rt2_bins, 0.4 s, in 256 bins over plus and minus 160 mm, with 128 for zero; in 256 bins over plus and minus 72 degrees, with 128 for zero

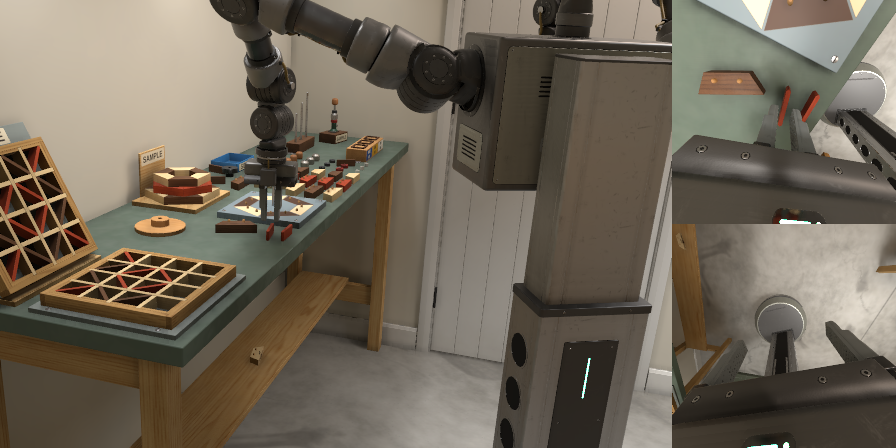R 367 -121 303, 0 0 -100, 0 -100 0, 110. L 299 525 50, 0 0 -100, -27 -96 0, 18. Base. Camera -1171 665 505, 93 -18 -30, -18 -98 5

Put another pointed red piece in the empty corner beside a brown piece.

0 128 128 128 128 128 128 0 127 128 117 128 128 128 214 128 128 128
